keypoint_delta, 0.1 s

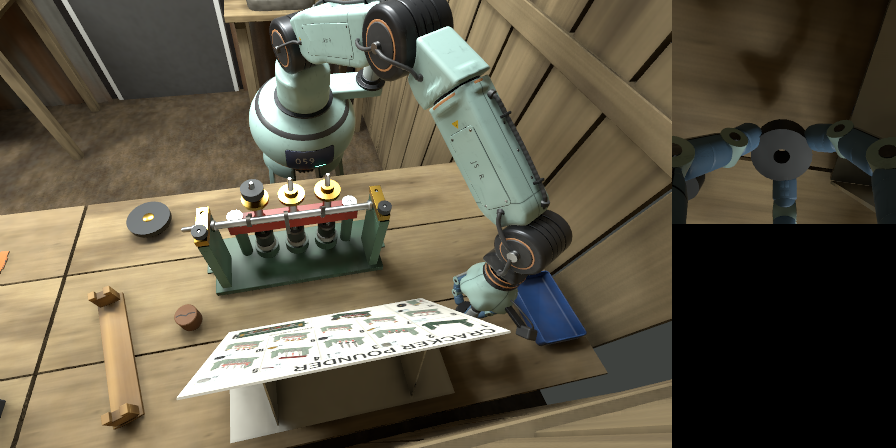R 292 627 224, 0 100 -5, -99 1 15, 34, tips 0 -26 146, 21 13 146, -21 13 146. Base. Camera 685, 3 82 57, 100 -4 0

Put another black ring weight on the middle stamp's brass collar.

R496461551484500502513500498t500520491i476485486m524485486 B500500500
